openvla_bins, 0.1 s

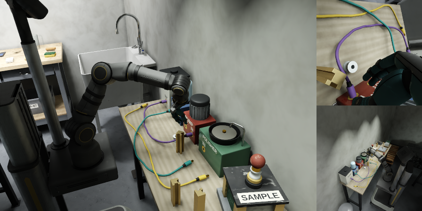R 106 70 1095, 46 80 38, -53 -10 84, 31, tips 13 18 105, 18 61 106, 4 62 105. Base. Camera 766, -5 -87 -50

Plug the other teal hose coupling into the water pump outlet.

129 140 115 137 121 130 97 128 128 128 128 128 128 128 128 128 128 128 128
